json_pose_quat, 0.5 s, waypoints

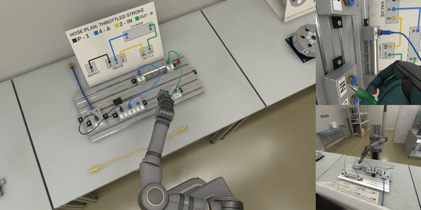R 582 -67 950, 3 -64 -77, 99 12 -5, 2, tips 15 28 89, 15 47 91, 5 38 53. Camera 191 247 2048, 32 -21 -92, -44 -89 4
{"arm": {"position": [0.582, -0.067, 0.950], "rotation": [0.237, 0.617, 0.709, -0.245], "gripper": 0.002, "thumb": [0.015, 0.028, 0.089], "index": [0.015, 0.047, 0.091], "middle": [0.005, 0.038, 0.053]}}

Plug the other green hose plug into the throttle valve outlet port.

{"arm": {"position": [0.611, -0.108, 0.958], "rotation": [0.369, 0.585, 0.622, -0.368], "gripper": 0.001, "thumb": [0.017, 0.042, 0.083], "index": [0.019, 0.033, 0.082]}}
